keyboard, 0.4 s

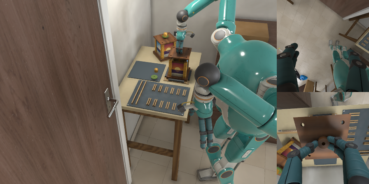R 225 908 1429, 0 100 -1, -30 -1 -95, 22, tips 0 -20 145, 12 19 146, -12 19 146. L 173 694 584, 0 100 1, -18 -1 98, 126, tips 0 75 145, 12 -74 147, -12 -74 147. Base. Camera 1111, -4 66 75, 100 5 0

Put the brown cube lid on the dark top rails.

R> f23 x15
